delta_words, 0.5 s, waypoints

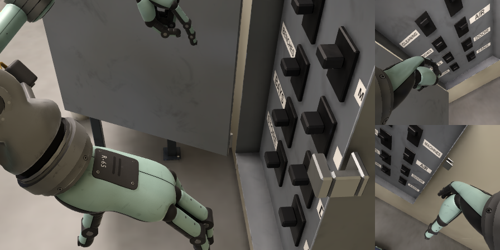R -46 392 258, 0 100 0, 100 0 5, 96, tips 15 -12 123, 21 106 124, 4 106 125, -13 107 122. L -51 457 749, 5 100 1, -100 5 -6, 0, tips 34 -79 94, 29 -110 121, 5 -40 64, -10 -37 59. Camera 1828, 0 67 74, 100 0 0

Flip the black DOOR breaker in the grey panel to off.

R right 0 tipaway 0 L right 45 down 64 near 86 tipaway 1 tipright 16t499501500i500501500m500500500r500500500
